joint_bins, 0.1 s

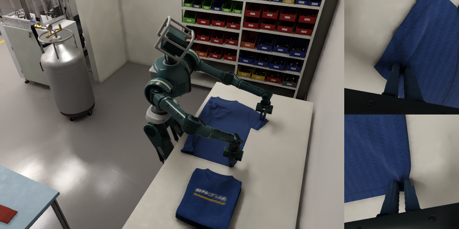R joints 86 32 -120 72 98 -59 128, 533 -231 815, 0 0 -100, 100 1 0, 11. L joints 62 17 -50 33 51 -82 99, 617 281 815, 1 0 -100, -100 -1 -1, 10. Torso joints 429. Base. Camera 732 -1418 2156, -35 70 -63, 90 43 -3

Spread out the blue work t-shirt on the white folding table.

128 129 128 130 127 129 129 18 126 130 128 133 128 127 130 17 128 128 128 128
